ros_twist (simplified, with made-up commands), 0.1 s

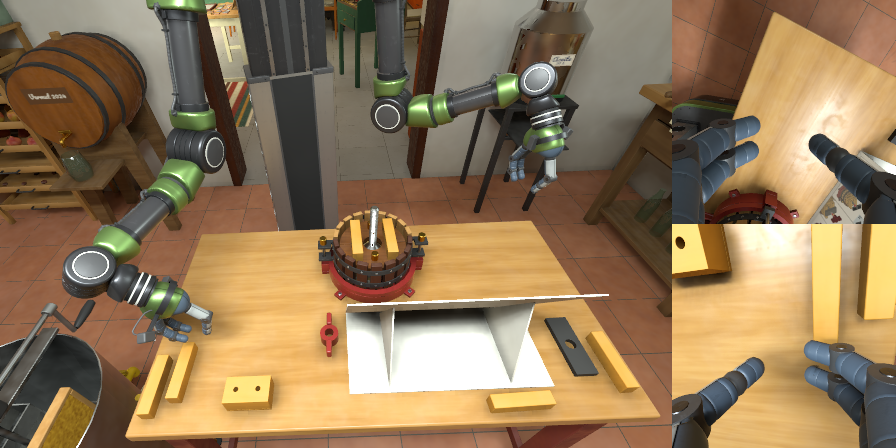R 475 -350 88, 5 20 -98, -25 -95 -20, 32, tips 0 -25 146, 12 25 146, -12 24 147. L 382 499 213, 0 0 -100, 100 8 0, 40, tips 0 29 146, 12 -27 147, -12 -28 147. Base. Camera 916 -142 730, -71 18 -68, 28 96 -3

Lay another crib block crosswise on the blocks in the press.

right_twist: {linear: {x: 0.054, y: -0.213, z: -0.053}, angular: {x: 0.12, y: -0.02, z: 0.00}}
right_gripper: {position: 0.032}
right_thumb: {thumb_x: 0.000, thumb_y: 0.000, thumb_z: 0.000}
right_index: {index_x: 0.000, index_y: 0.000, index_z: 0.000}
right_middle: {middle_x: 0.000, middle_y: 0.000, middle_z: 0.000}
left_twist: {linear: {x: 0.000, y: 0.000, z: 0.000}, angular: {x: 0.00, y: 0.00, z: 0.00}}
left_gripper: {position: 0.040}
left_thumb: {thumb_x: 0.000, thumb_y: 0.000, thumb_z: 0.000}
left_index: {index_x: 0.000, index_y: 0.000, index_z: 0.000}
left_middle: {middle_x: 0.000, middle_y: 0.000, middle_z: 0.000}
cmd_vel: {linear: {x: 0.000, y: 0.000}, angular: {z: 0.00}}
